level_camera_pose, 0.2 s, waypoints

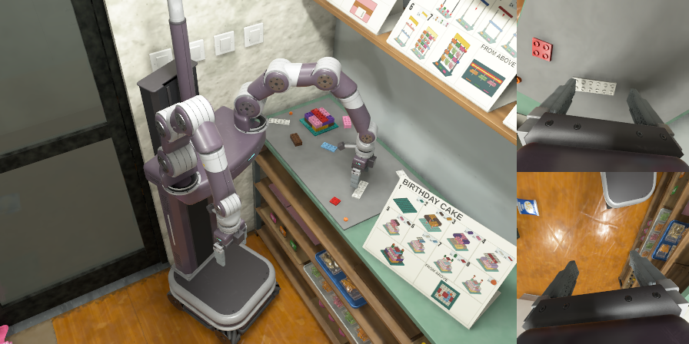R -106 1266 928, 0 100 0, 61 0 79, 94. L 370 1347 1333, 0 100 1, 52 -1 85, 94. Base. Camera 2231, -1 70 71, 100 2 0
R474816482500600500561500579094 L593837583500600501552499585094 B500500500

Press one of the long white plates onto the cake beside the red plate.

L595838577500600500549500587094
